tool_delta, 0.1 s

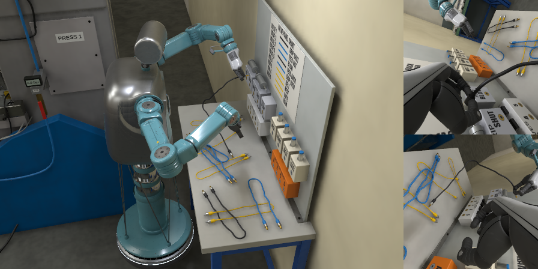R 139 979 1282, 49 87 7, -14 0 99, 12, tips 17 28 106, 18 66 108, 6 44 74. L 170 897 1589, 44 89 6, -14 0 99, 2, tips 17 -35 106, 19 -57 108, 6 -46 63. Base. Camera 1245, -1 61 79, 100 2 0

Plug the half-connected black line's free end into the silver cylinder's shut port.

R500500500500500500499t500500500i500499501m500500500 L515545533500501500498t502483491i503517488m500500500 B500500500
